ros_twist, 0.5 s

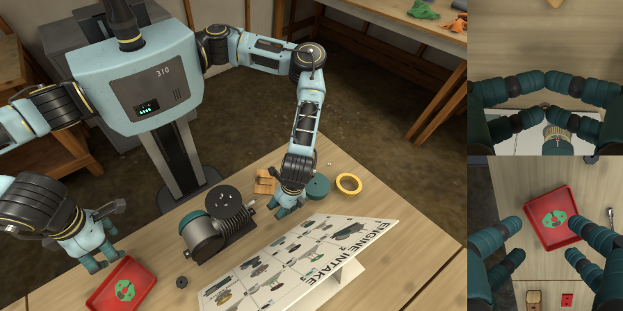R 411 -265 217, 0 0 -100, 100 0 0, 41, tips 18 -29 131, 19 29 131, -19 28 131, -19 -29 131. L 508 180 33, 0 0 -100, 0 100 0, 0, tips 19 6 109, 19 -7 109, -19 -8 109, -19 8 109. Base. Camera 706 -87 723, -54 28 -79, 54 84 -7

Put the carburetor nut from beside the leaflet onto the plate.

right_twist: {linear: {x: 0.000, y: 0.000, z: 0.000}, angular: {x: 0.00, y: 0.00, z: 0.00}}
right_gripper: {position: 0.042}
right_thumb: {thumb_x: 0.000, thumb_y: 0.000, thumb_z: 0.000}
right_index: {index_x: 0.000, index_y: 0.000, index_z: 0.000}
right_middle: {middle_x: 0.000, middle_y: 0.000, middle_z: 0.000}
right_ring: {ring_x: 0.000, ring_y: 0.000, ring_z: 0.000}
left_twist: {linear: {x: 0.000, y: -0.004, z: 0.006}, angular: {x: 0.01, y: -0.01, z: 0.04}}
left_gripper: {position: 0.000}
left_thumb: {thumb_x: 0.000, thumb_y: 0.002, thumb_z: 0.001}
left_index: {index_x: 0.000, index_y: -0.003, index_z: 0.000}
left_middle: {middle_x: 0.000, middle_y: 0.000, middle_z: 0.000}
left_ring: {ring_x: 0.000, ring_y: 0.000, ring_z: 0.000}
cmd_vel: {linear: {x: 0.000, y: 0.000}, angular: {z: 0.000}}
